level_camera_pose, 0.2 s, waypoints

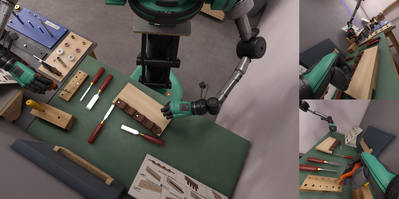R -428 733 336, 39 92 5, 67 -25 -70, 30, tips 14 17 124, 21 58 124, 4 66 125, -12 63 121, -28 84 110. L 101 804 227, -50 87 0, 87 50 1, 0, tips 21 -44 81, 18 -48 125, 6 -44 74, -10 -40 66, -22 -39 60. Base. Camera 1732, 3 94 33, 100 -4 0
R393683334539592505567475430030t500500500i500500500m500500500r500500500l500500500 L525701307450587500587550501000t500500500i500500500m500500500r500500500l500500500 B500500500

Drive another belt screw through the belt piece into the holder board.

R393683334539592505567475430015t501538487i499490496m501480490r501493498 Li499500500
